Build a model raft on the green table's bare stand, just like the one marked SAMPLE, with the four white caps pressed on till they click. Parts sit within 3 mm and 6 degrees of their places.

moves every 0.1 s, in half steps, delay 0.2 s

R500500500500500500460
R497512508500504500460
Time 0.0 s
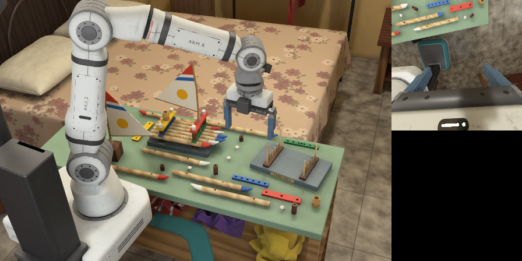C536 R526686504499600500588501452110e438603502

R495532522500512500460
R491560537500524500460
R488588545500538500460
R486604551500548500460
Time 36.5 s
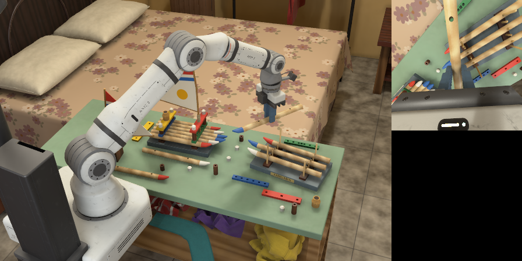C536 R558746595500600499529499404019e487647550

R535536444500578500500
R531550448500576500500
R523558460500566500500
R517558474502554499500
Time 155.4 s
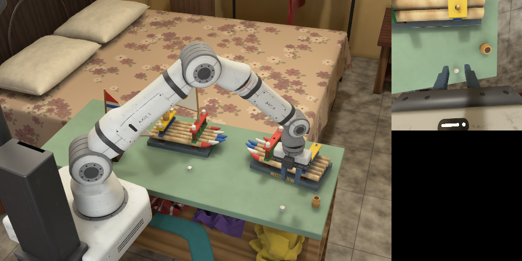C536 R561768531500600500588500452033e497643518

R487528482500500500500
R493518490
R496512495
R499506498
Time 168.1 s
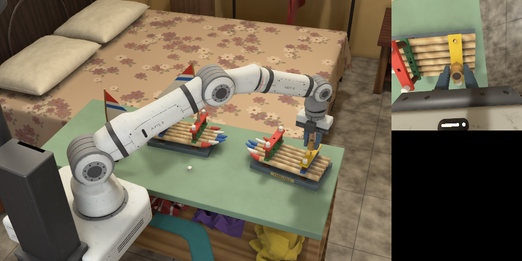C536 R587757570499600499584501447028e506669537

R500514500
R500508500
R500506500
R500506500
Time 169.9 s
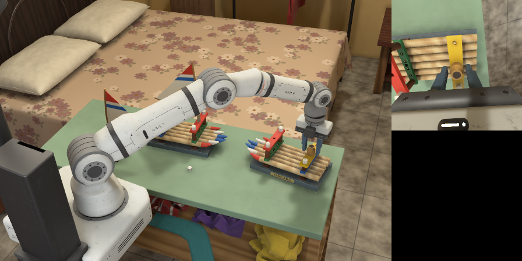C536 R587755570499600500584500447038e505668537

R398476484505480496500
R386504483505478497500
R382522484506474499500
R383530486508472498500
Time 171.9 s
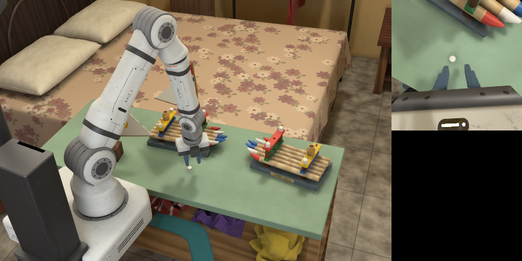C536 R481775579494597523596500527033e467628549

hold
hold
hold
R498514505
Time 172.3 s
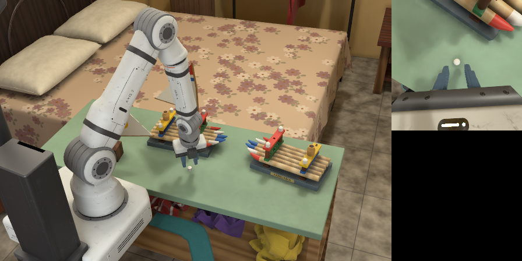C536 R480776579493597523596500528033e467629550

R497528512
R497534512
R497530508
R497522504
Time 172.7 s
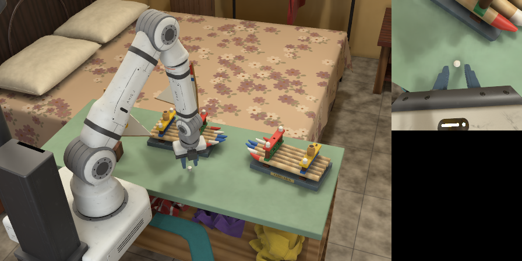C536 R480781581493597523596500528033e470633554

R499514503
R499506503
hold
hold
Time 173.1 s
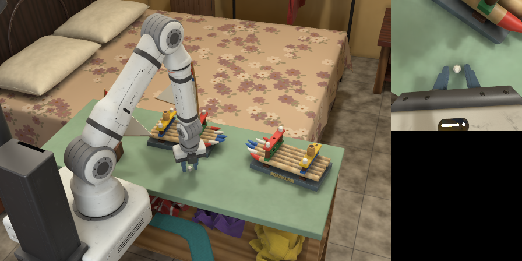C536 R480784582493597523596500528033e471636556

R500500500500500500467
hold
hold
hold
hold
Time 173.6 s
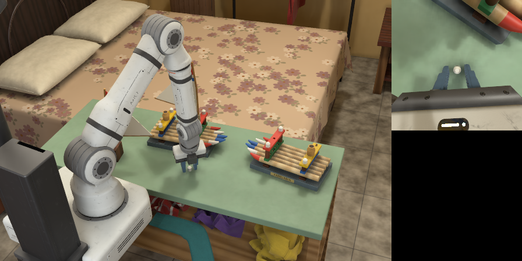C536 R479784582493597523596500528019e471636556

hold
hold
hold
R513476499
R528454498500502500500
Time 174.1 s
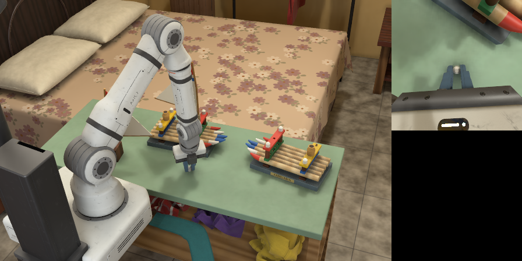C536 R479784582493597523596500528015e471636556

R548448504502504499500
R563454512502504499500
R576456515500506500500
R591450519500508500500
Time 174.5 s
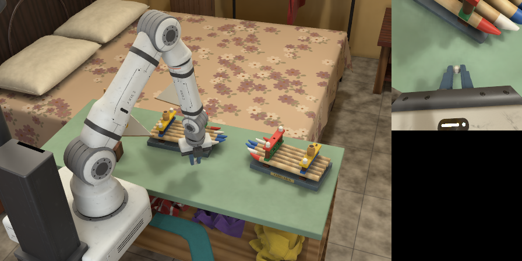C536 R489774583494597524597500526015e470630549

R602444521500508500500
R609444522500510500500
R611446521500512500500
R614452517500512500500
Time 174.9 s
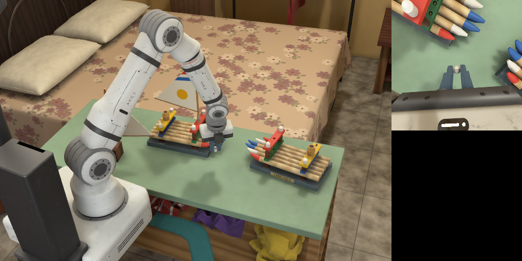C536 R513761588495597524598501518015e473628543

R616456512500510500500
R618464507499510498500
R621470503501512497500
R622476496502512499500
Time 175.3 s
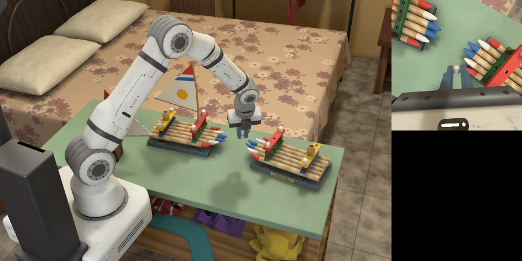C536 R536753590497597523599501512015e480633541

R625482488500512500500
R624490482499510498500
R622498478501510497500
R621502475502510499500
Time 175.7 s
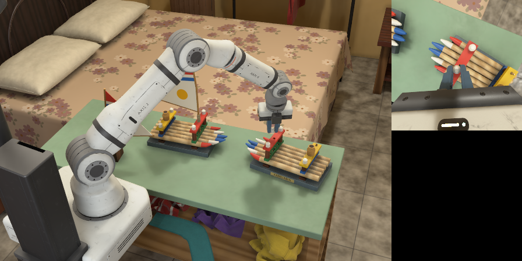C536 R563749588499597523600501503015e492645539

R616504474502508499500
R596506479499506498500
R573508486499504498500
R549506492
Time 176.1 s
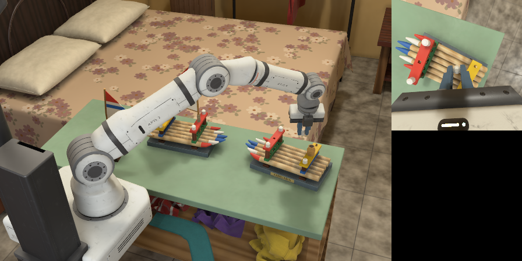C536 R587750583500597524600501497015e504664536

R531506495502502499500
R516506497
R508506498
hold
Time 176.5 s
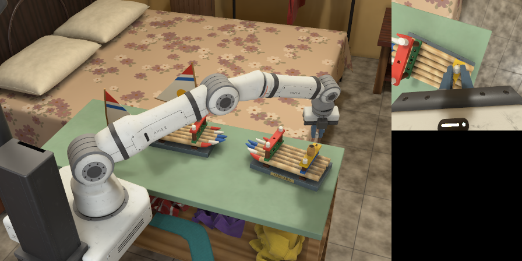C536 R594752581500597524600501496015e509676536

hold
hold
R498514501
R498528501497500499500
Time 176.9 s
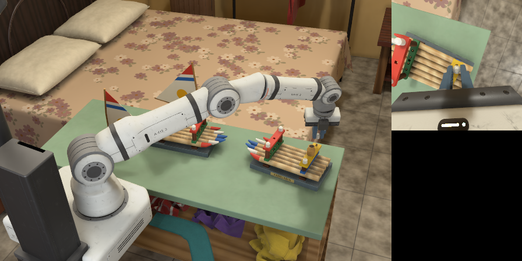C536 R595752581501597524600500496015e509677536

R500530500
R500524500
R500520500
R500514500
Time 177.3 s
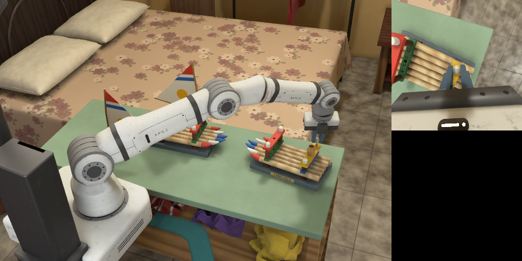C536 R595758581501597523600500496015e509680536

R500510500
R500510500
R500510500
R498514501
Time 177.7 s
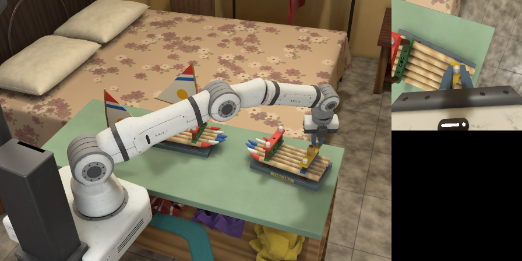C536 R595761581501597523600500496015e510681536

hold
hold
R498504501
R498498501
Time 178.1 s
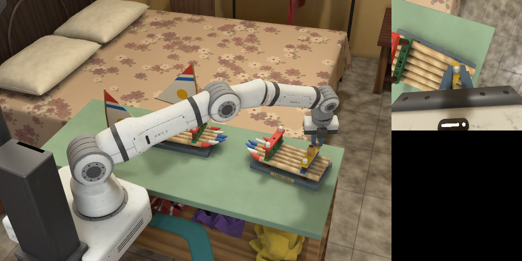C536 R595761581502597523600500496015e510681536

R498496501
hold
hold
R498496501500500500510
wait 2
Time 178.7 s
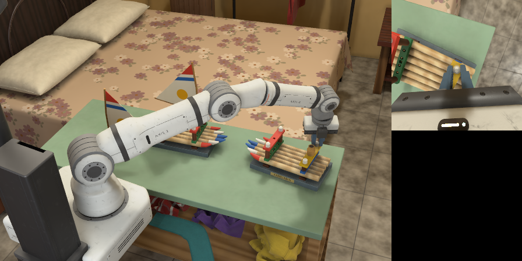C536 R595761581501597523600500495015e509681536

hold
R500490496
R498472492
R483458488498496501500
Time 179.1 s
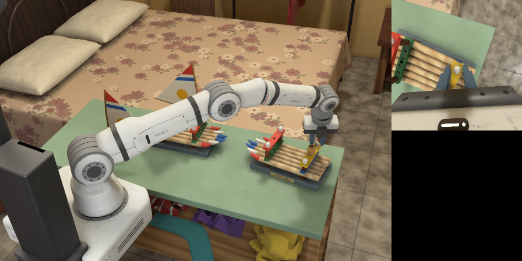C536 R595760581501597523600500496025e509680536

R459456488494490501500
R427464490488482499506
R395474492484474499500
R376480494482468500500
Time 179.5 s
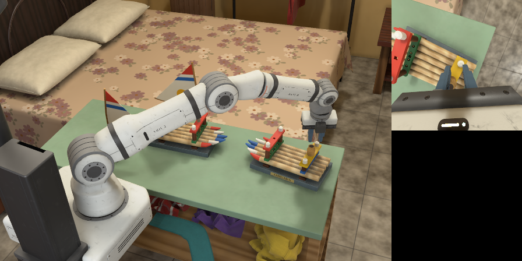C536 R586752579500598519600500503025e504664536

R373486493481468498500
R374492495480468496500
R372494496480468496500
R373496498482468495500
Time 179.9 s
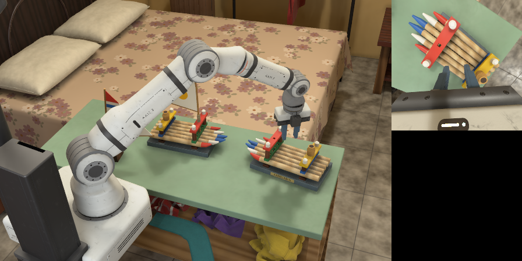C536 R563749577499600507597499523031e489641539

R375496497482468495500
R375498497481468493500
R376498499483468492500
R376498499485468492500
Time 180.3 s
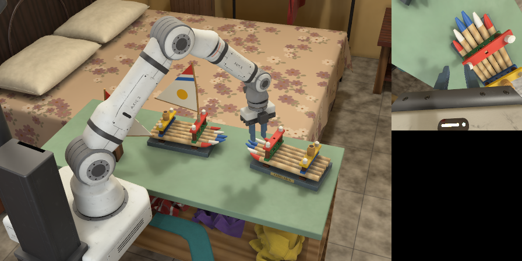C536 R535748576504600494589499546031e473627541

R376498499485468492500
R376498499484468490500
R378498499486468489500
R378500499488468488500
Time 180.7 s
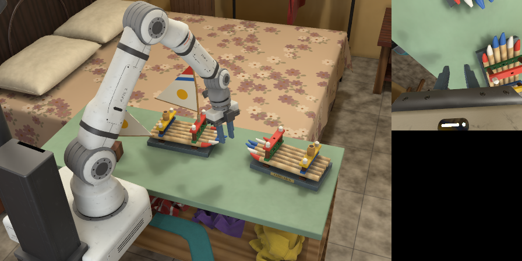C536 R505748576516597483573500569031e456618543

R377500500488470488500
R377500500487470486500
R377502502489468485500
R378502504491468486500
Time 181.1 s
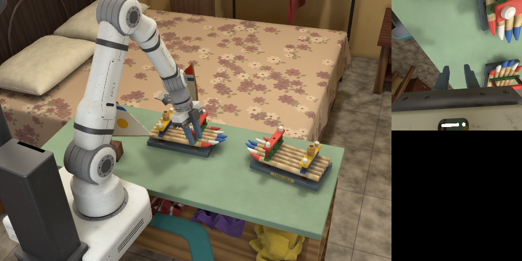C536 R482747576529594480557500582031e439613545

R378502504493468486500
R379504506492468484500
R380506512494468483500
R379508519497468484500
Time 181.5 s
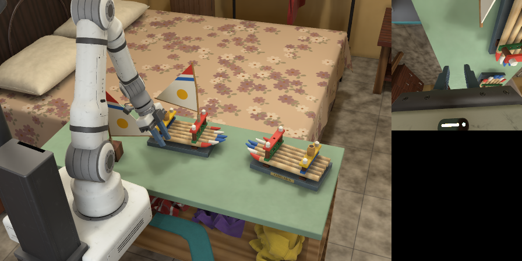C536 R455748577545588483535500594031e421612548

R380510527497466484500
R383512537499466483500
R384514545499468483500
R387518555500468482500
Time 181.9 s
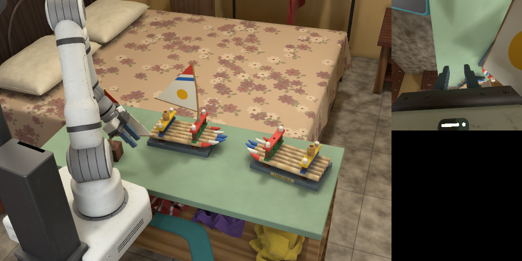C536 R430749581560580495509499600031e401616553

R391520564501470484500
R405522566502472486500
R426524563503476488500
R453524551502484490500
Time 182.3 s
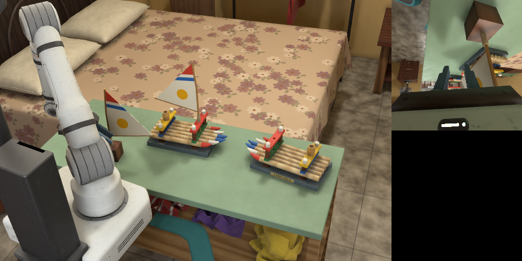C536 R406753594569572511486499599031e381626558

R479522534502490495500
R497518521501494497500
R505512511
R507508506
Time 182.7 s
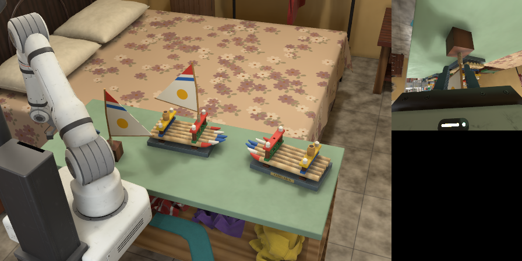C536 R397758604572566520475499597031e375633562

hold
hold
hold
R512510503
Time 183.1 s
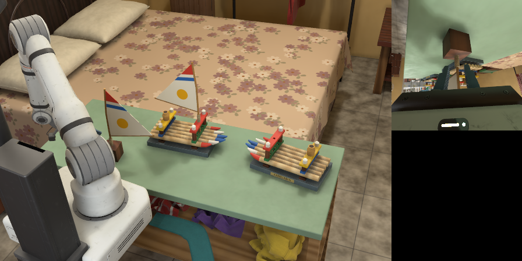C536 R398759604572566520474499597031e375634564

R525520506
R533526509
R533526509
R528524507
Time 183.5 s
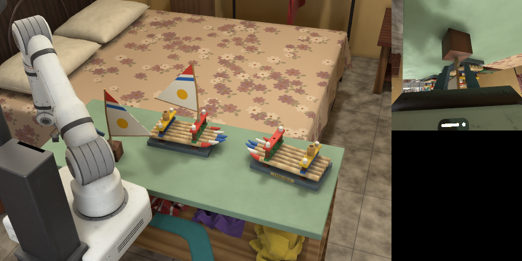C536 R403764606572566520475499597031e377636567

R520520506
R514512502
R508506503
hold
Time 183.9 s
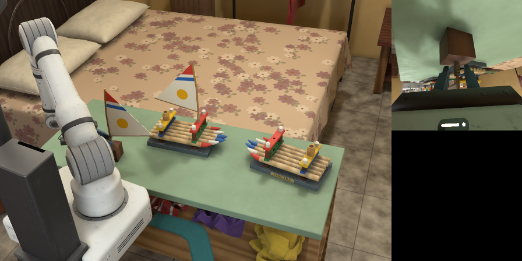C536 R407767607572566520474499597031e378640571

hold
R500500500500500500469
hold
hold
hold
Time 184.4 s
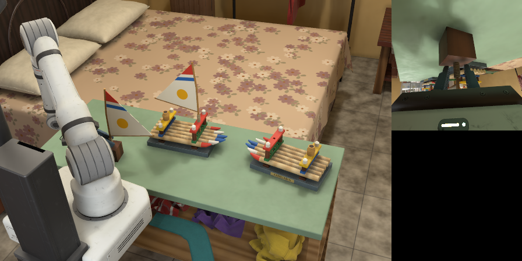C536 R408768607572566520474499597026e379640571

hold
hold
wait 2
R502482499
R502464499
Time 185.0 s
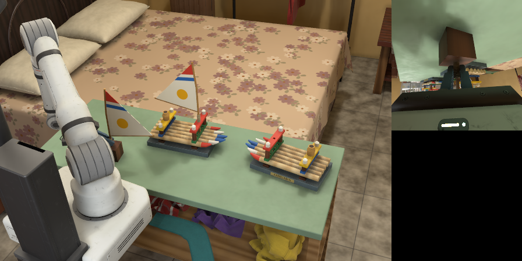C536 R408768607572566520474499597013e379640571

R502456499
R500456500
R500456500
R505456497
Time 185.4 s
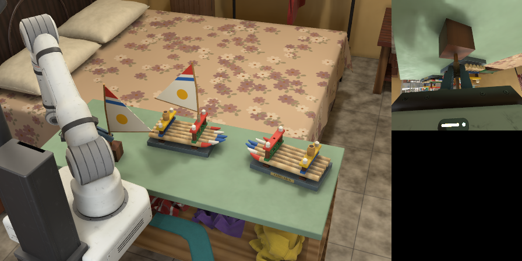C536 R408760607572567520474499597013e381633566

R523456498
R548460495500502500500
R582470491500504500500
R609476489499504498500
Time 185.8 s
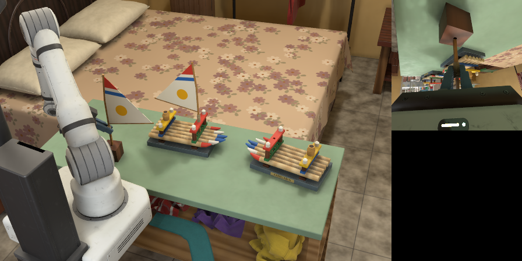C536 R413750606572567519475499597013e388626561

R622482487499506498500
R624484486501508497500
R623486484501508497500
R625488484499508498500
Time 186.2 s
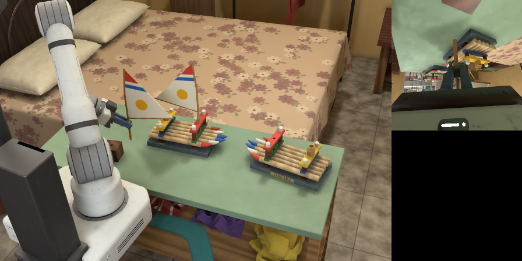C536 R438746604573566516479499598013e403621560

R626488485499508498500
R624488486499508498500
R624486486500508496500
R624486486500508496500
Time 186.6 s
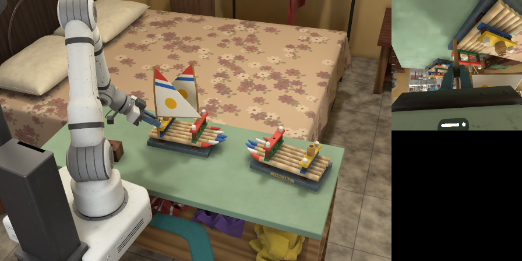C536 R462744601574566512485500599013e420619559

R624488486499508498500
R624488486499508498500
R624486486501508497500
R624486486501508497500
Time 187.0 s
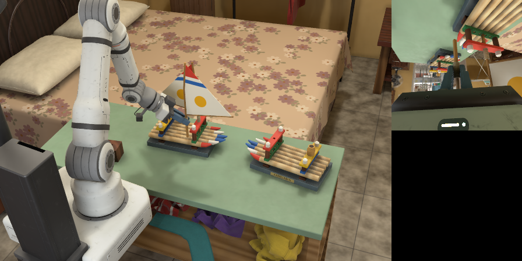C536 R489741598575565507491501600013e435618556

R626488487499508498500
R626488487499508498500
R625488488499508498500
R624488486499506498500
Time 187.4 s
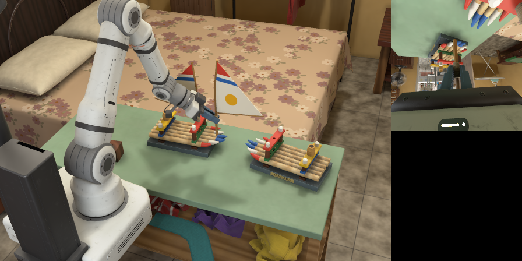C536 R516738594576565502497501600013e449620553

R625490488500506496500
R620492488501506497500
R601496490499504498500
R576498493499502498500
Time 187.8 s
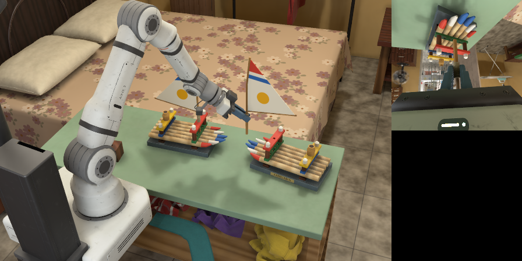C536 R542736591577564497502502600013e462625550

R552502498
R532504498500502500500
R517504499
R509504500
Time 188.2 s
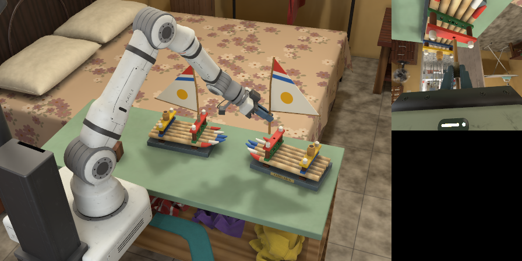C536 R557736590577563496504502600013e468629550

hold
hold
R500500500
hold
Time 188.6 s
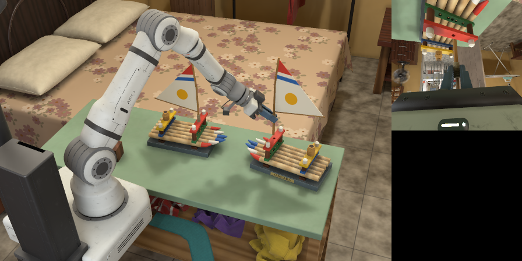C536 R559737589577564495505502600013e469630550

hold
R503506496
R504512494
R505514496
R501512497
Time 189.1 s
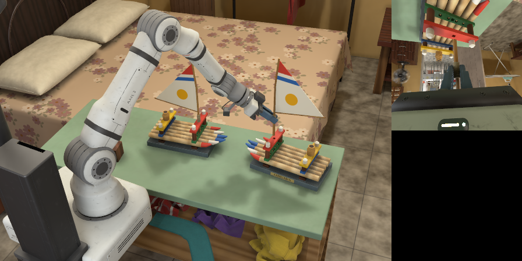C536 R560739589577563495504502600013e470631551

R500512500
R500514500
R500516500
R499520498
